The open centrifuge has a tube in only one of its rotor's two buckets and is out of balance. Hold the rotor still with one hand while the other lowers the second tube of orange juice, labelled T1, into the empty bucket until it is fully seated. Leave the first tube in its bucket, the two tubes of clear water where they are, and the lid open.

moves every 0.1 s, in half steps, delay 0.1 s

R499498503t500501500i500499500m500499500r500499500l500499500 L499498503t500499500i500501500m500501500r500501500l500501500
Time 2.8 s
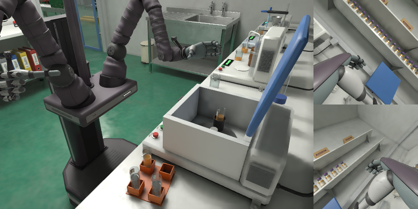C532 R425555374598483488483467407114t515476637i521609641m504609641r487610636l472611618e366514467 L549576482507487401407535489114t515524637i521391641m504391641r487390636l472389618e479523568

R507502502493496503500t500511502i500488500m500488500r500488500l501490503 L500498494504502500500t500489502i500512500m500512500r500512500l501510503
R522508502482490509500t500513502l501488502 L503498481510504498500t500487502l500512502
R543514500468484517500t500516501i500489500m500488500r500488500l500486501 L506496465518506497500t500484501i500511500m500512500r500512500l500514501
R558520501455478522500t500513500i500488500m500488500r500488500l500489500 L509496451525508499500t500487500i500512500m500512500r500512500l500511500
R569524501446474526500t500512500i500488500m500488500r500488500l500489500 L511496440532510498500t500488500i500512500m500512500r500512500l500512500
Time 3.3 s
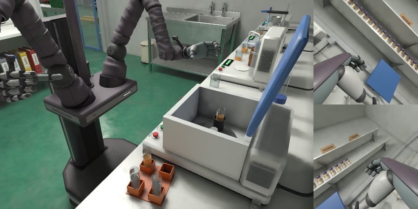C532 R431557374600490499494451413082t515495640i521593641m504593641r488593636l473593621e367516459 L550576477504496400407537495083t515505640i521407641m504407641r488407636l472407621e478522568

R572526502444472527500t500512500i500488500m500488500r500488500l500488500 L511496431536512499500t500488500i500512500m500512500r500512500l500512500
R574526501443472529500t500511500i500488500m500488500r500488500l500489500 L512496426538514498500t500489500i500512500m500512500r500512500l500511500
R574526503443472529500t500502500i500498500m500499500r500495500l500497500 L514496426540514497500t500491500i500512500m500512500r500512500l500505500
R572528504443472529500t500513499i500493499m500498499r500496500l500499500 L513498424540514497500t500498500i500502499m500500499r500504500l500502500
R573530505443472529500t500499500i500496500m500495500r500497500l500498500 L513500424540512497500t501486499i500506499m500502499r500503500l500503500
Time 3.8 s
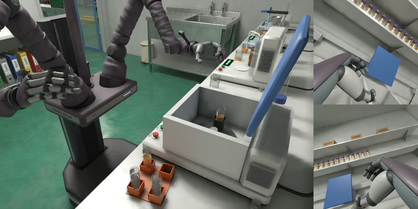C532 R448565375597516519525421444055t515509640i521579641m504581640r488579636l473581621e371520442 L553577460493525403408537516050t515490640i521425640m504425640r488425636l473421621e477522566

R571532506443472529500t500499500m500495500 L513500424540512497500t500502500i500502500m500503500r500502500
R571532506443472529500i500499500m500500501r500498500 L513500424540512497500t500502500m500504501l500503500
R569534507442472527500t501515498i500491498m500497499 L510502423540514497500t500499500i500503500m500501500l500501500
R569536507443472529500t500501500i500499500m500499500 L510504423540514497500t501480497i499511498m500504499
R563534507448474525500t500508499i500496499m500495499 L511506429535512497500t500496500i500503500m500503500
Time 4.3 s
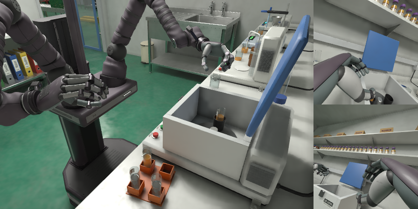C532 R463575376585547525551415489040t516517639i521570640m504574640r488575636l473578621e377524432 L555580443484553416412531536036t516481639i521432640m504428640r488427636l473424621e481524559

R552528507455478522500t499493501i500505501m500500501 L509506441531510496500t499508501i500496501m500500501
R543526506462482519500 L506506450525508499500
R537524507466484518500 L509502458521506498500
R533522506472486516500m500501500 L512500465516504498500e536528483
R528518506475488512500 L510502470514506497500i500499500
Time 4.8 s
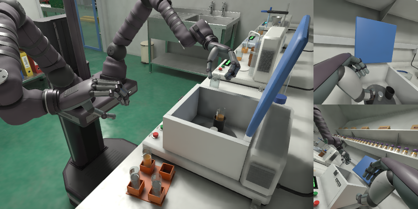C532 R473582377572566520562425522049t515510640i521574641m504574641r488575636l473578621e382526428 L557582431481568430415524547045t515488640i521428641m504428641r488427636l473424621e491530556

R524516506477490511500 L502504471514506499500
R522518506478490511500 L497506471515506500500
R522518506477490511500 L501508470517506500500e492504436
R533530508467484515500 L505512459523508499500
R545542510455478522500 L508520445530510499500
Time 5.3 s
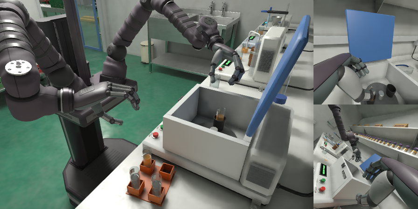C532 R478588377564575513566437540049t515510640i521574641m504575641r488575636l473578621e385527427 L558584425478577440417518553046t515489640i521427641m504428641r488427636l473424621e489531542

R552556512446474528500 L507526437533512497500
R551560510443472529500 L505530438533512497500e490554371
R546562512443474529500 L503528449531510496500e491560385
R539562512444474527500 L500526457527508498500e492564400
R530558512451478524500 L499526466519506499500e498556423
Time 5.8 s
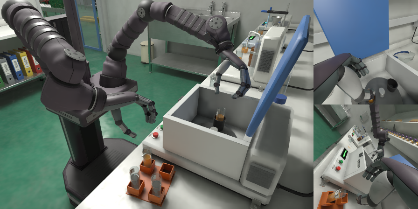C532 R488602378546588490564475573050t515510640i521574641m504575641r488575636l473578621e394527427 L559592413475589463422505563046t515489640i521427641m504428641r488427636l473424621e486541516

R525554509461480520500 L499526475513504499500e503546447
R517548506475488512500 L500524483e505530470
R512542504 L501520491
R505528502 L501512497
hold
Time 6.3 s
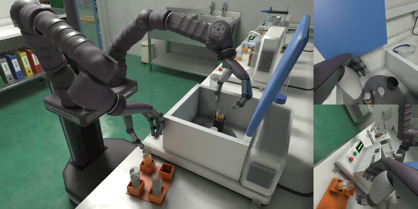C532 R492613378540589478558495581050t515510640i521574641m504575641r488575636l473578621e399528427 L559597408475591468424501565046t515489640i521427641m504428641r488427636l473424621e486548509

L499500503
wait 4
R500496504 L500496504
L498496507
R498496505
R498496505
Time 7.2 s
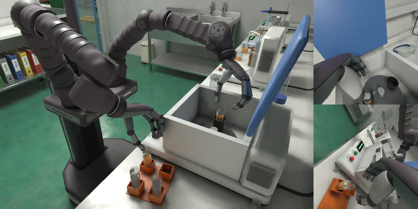C532 R492613378540589478558494581050t515510640i521574641m504575641r488575636l473578621e399528427 L559597409475591468424501564046t515489640i521427641m504428641r488427636l473424621e486547509

hold
hold
hold
R494510502 L487514494
R489522504 L473534487499502498500
R489536504501500502500 L461556479
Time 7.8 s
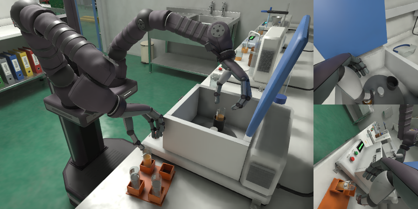C532 R491615378540589478558494581050t515510640i521574641m504575641r488575636l473578621e399528427 L557599408475591468424501565046t515489640i521427641m504428641r488427636l473424621e485547509

R491542504 L459568478
R497542503 L466576479
R497540503498500501500t500504500i500496500m500496500r500496500l500496500 L475580486t500499500i500501500m500501500r500502500l500502500
R499532503t501505499i500497499m500498499 L484572493t501494499i500503499m500502499
R499526503t500504500i500496500m500495500r500496500l500496500 L491560499t500495500i500505500m500505500r500504500l500504500
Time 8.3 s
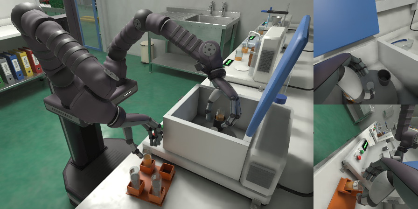C532 R490624379539589477558495581044t515513640i521572640m504572641r488572636l473575621e400530424 L551616403475592468424502565043t515487640i521429640m504429641r488429636l473426621e484547506

R499518503i500496500m500495500r500496500l500496500 L496544501t500495500i500503500m500502500l500504500
R500514504t500499500i500501500m500501500 L499532503t500499500i500502500m500502500e516514502
Rt500506499i500497499m500499499 L500518504t500495499i500503499m500502499r500501500l500501500
Rt500502500i500498500m500498500 Lt500501500i500501500m500501500
R499498503t500505500i500497500m500497500
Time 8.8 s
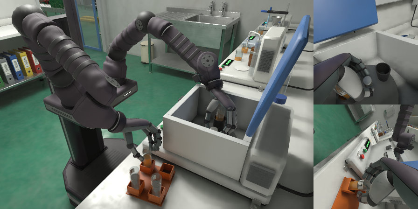C532 R490627379539589477558495581035t515518639i521568640m504569640r488568636l473571621e401531423 L550623403475591468424502565033t515481639i521434640m504433640r488432636l473429621e486549507

Ri500498501m500496501r500495500l500495500 Lt500497501i500503501m500504501r500505500l500505500
Rt500510500i500489500m500489500r500489500l500489500 Lt500496500i500504500m500505500
Rt500504499i500498499m500498499r500495500l500494500 Lt500495500i500505500m500505500r500505500l500505500
Rt500499500i500499500m500496499r500496500l500496500 Lt500496500i500505500m500505500r500505500l500505500
Rt500504499i500497499r500496500l500496500 Lt500496499i500502499m500501499r500505500l500505500
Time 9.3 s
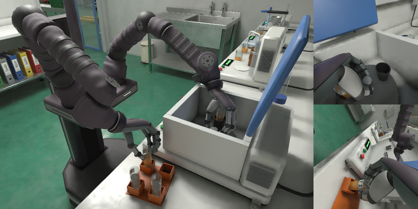C532 R490627379539589477558495581026t515522639i521564640m504562640r488560636l473563621e401531423 L550623403475591468424502565025t515478640i521439641m504439641r488438636l473436621e486549507

Rt501511498i500492498m500495499 Lt501490498i500503499m500501499
Rt501518496i499490497m500495498 Lt501485496i500505498m500503498
Rt501518496 Lt501488497i500504498m500503499
Ri499490497m500494498 L501496502t500487497i500505498
Rl500499500 Lt500486496m500504498
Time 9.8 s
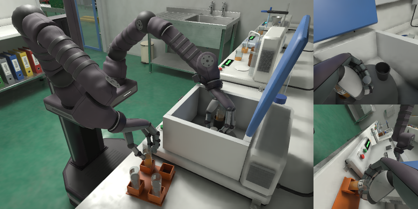C532 R490627379539589477558495581021t515524639i521562640m504561640r488556636l473559621e401531423 L550623403475591468424502565021t515476639i521440639m504439640r488442636l473439621e486549507

Ri499489497 Lt501485496i499506498
Lt501483496i499508498m500506498r500502500l500502500
hold
hold
R499470503
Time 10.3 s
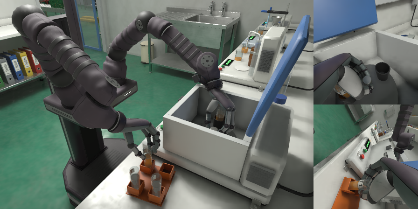C532 R490627379539589477558495581021t515524639i521562641m504560640r488556636l473558621e401531423 L550623403475591468424502565021t515476639i521441640m504439640r488444636l473441621e486549507

R499440503
R501406502500502500500
R500388504500504500500
R500378504500508500500 Lt501485496i500506498m501505499
R501372504499510498500
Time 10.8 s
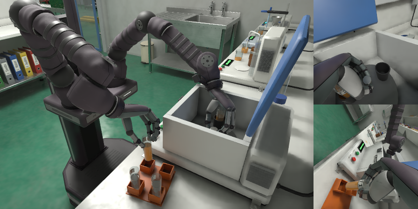C532 R490609379539589476560495580021t515524639i521562641m504560640r488556636l473558621e397526429 L550623403475591468424502565021t515476639i521441640m504439640r488444636l473441621e486549507

R509374505500510500500
R520376507500510500500 Lt500486497
R538384515500510500500 Li499505498m500504498
R557392518500510500500 Lt500487497
R579410525499512498500
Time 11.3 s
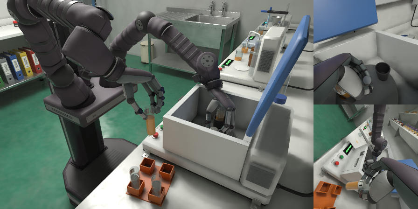C532 R496582380537589474566495575021t515524639i521562641m504560640r488556636l473558621e395523434 L550623403475592468424502565021t515476639i521441640m504439640r488444636l473441621e486549507

R597430528499512498500 Lm500504499
R609452532499512498500 Lt500486497
R617470533500510500500 Li500506498
R619484535500510500500
R619494535499510498500
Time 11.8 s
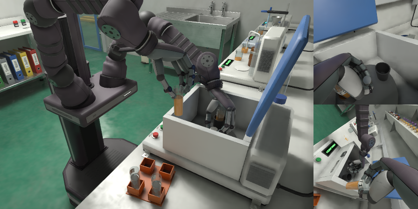C532 R519572386534590471572495569021t515524639i521562641m504560640r488556636l473558621e410526434 L550623403475591468424502565021t515476640i521441640m504439640r488444636l473441621e486549507

R615514534499510498500 Li499505499
R605536532497508499500 Lt500487497
R581568524497506499500 Lt500488497i499505498
R552590516 Lt500489497i500504498m500503499
R524596507
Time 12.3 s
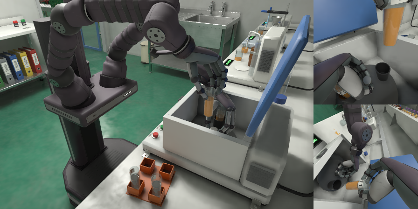C532 R540582391532589469576495565021t515524639i521562641m504560640r488556636l473558621e425533435 L550623403475591468424502565021t515476639i521441640m504439640r488444636l473441621e486549507

R508588503
R501568502 Lt500486497i499505498m500504499
R496548501 Lt500484497i499506498
R497526503 Lt500484496m501504498
Lt500485496
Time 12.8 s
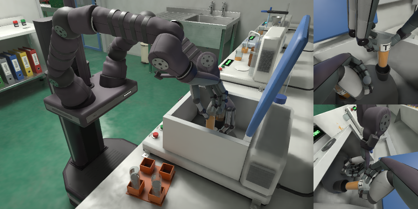C532 R541597391533589468576495565021t515524639i521562641m504560640r488556636l473558621e426535433 L550623403475591468424502565021t515476640i521441640m504439641r488444636l473441621e486549507

Lt500487497
Li500505498m500504499
hold
R499498503502500499500
R501504502505500502500 Lt500488497
